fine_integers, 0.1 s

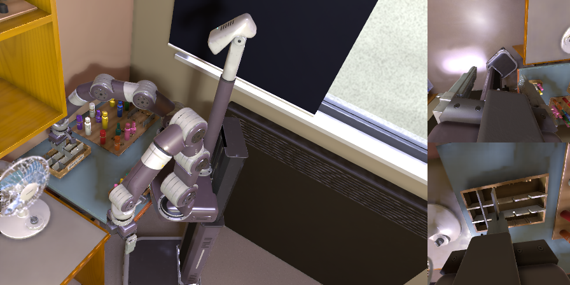R 555 -281 105, 6 -5 -100, -56 -83 1, 3. L 252 332 355, 1 0 -100, 59 -81 0, 94. Base. Camera 247 931 1426, -24 -69 -69, -97 12 21
55522,-28103,10531,29716,-9039,1195,273,25155,33208,35464,-29882,-9685,-221,9400,0,0,0

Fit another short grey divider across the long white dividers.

55553,-28179,10136,29716,-9039,1190,0,25157,33193,35468,-29879,-9684,-226,9400,5,-5,3
